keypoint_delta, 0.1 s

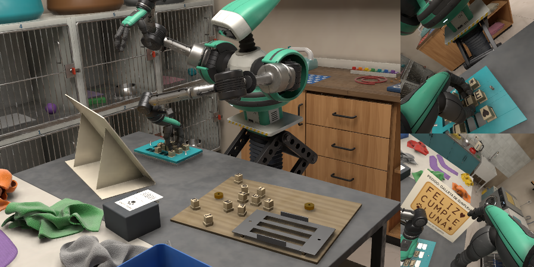R -255 242 1794, 0 100 0, -83 0 -56, 96, tips 15 -12 123, 21 106 124, 4 106 125, -13 107 122, -28 104 102. L -139 620 1737, 0 100 2, -66 1 -75, 19, tips 15 -29 124, 24 -63 125, 6 -63 125, -10 -43 56, -22 -41 51. Base. Camera 667, -2 32 95, 100 6 0

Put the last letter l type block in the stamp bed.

R500500500 L501492500497501496502501503t500502500i500497500m500498500r500500500l500500500 B500500500
